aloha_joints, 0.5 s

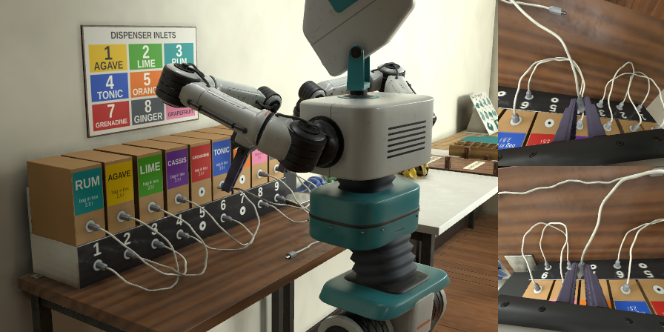R joints 117 46 -105 127 -98 81 -93, 448 -172 1053, 42 -4 -91, 10 100 0, 16. L joints 116 26 -101 125 -90 91 -56, 402 118 1053, 37 20 -91, -47 88 0, 16. Torso joints 396. Base. Camera -772 1247 1451, 68 -70 -21, -72 -70 -1
[2.033, 0.462, -1.768, 2.177, -1.579, 1.597, -0.978, 0.13, 2.036, 0.795, -1.832, 2.218, -1.704, 1.411, -1.621, 0.12, 0.396, 0.000, 0.000, 0.000]

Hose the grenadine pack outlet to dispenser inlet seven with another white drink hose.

[1.935, 0.407, -1.778, 1.970, -1.719, 1.442, -1.416, 0.00, 1.917, 0.720, -1.842, 2.033, -1.768, 1.261, -1.901, 0.00, 0.396, 0.000, 0.000, 0.000]
